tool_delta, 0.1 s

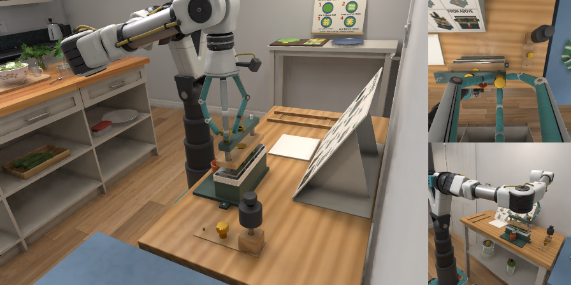R 3 332 724, -1 100 0, -86 -1 -51, 34, tips 0 -23 200, 20 12 199, -20 12 200. Base. Camera 539, -3 44 89, 100 8 0

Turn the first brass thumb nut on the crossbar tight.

R500501500500500427500t500501500i500500500m500500500 B500500500
